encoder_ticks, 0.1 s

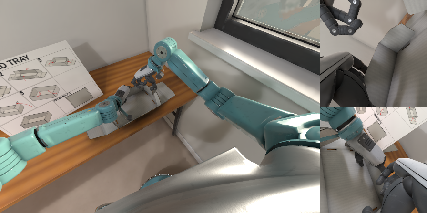R joints 54 19 -32 92 52 -89 -11, 543 -105 110, -11 -3 -99, 62 78 -9, 30, tips 15 16 108, 16 79 107, 6 44 75. L joints 71 21 -94 87 -6 -46 67, 609 -1 34, 53 -2 -85, -68 59 -44, 48, tips 10 -5 124, 14 -93 125, 6 -43 70. Torso joints 263. Base. Camera 150 -26 527, 53 -21 -82, -37 -93 0
2661,2266,1683,3097,2643,1030,1923,30,15,16,108,16,79,107,6,44,75,2851,2282,982,3043,1976,1528,2807,48,10,-5,124,14,-93,125,6,-43,70,263,0,0,2048

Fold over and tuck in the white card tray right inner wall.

2648,2292,1702,3103,2606,1026,1996,30,16,16,107,16,78,107,6,44,75,2828,2279,985,3018,1932,1550,2829,51,15,-1,124,16,-90,126,6,-43,72,262,0,0,2048
